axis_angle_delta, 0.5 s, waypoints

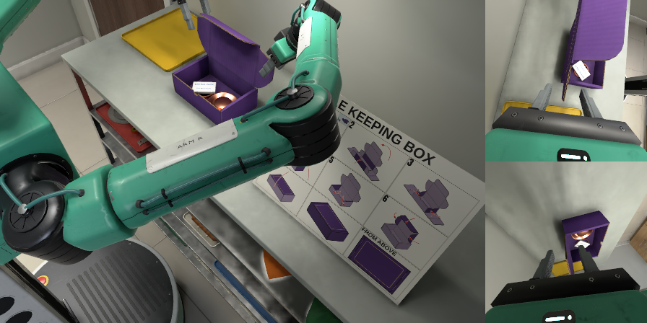R 696 -101 160, -11 50 -86, -99 -2 12, 50. L 687 191 161, -9 -50 -86, -99 -4 13, 57. Base. Camera 87 -659 802, 42 46 -78, 74 -67 0

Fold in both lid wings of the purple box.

right position: -1.9 0.4 0.5; rotation: -0.11 -0.01 -0.99 23.9; gripper: 1.0
left position: -1.6 -0.4 0.4; rotation: 0.13 -0.01 0.99 22.3; gripper: 1.5
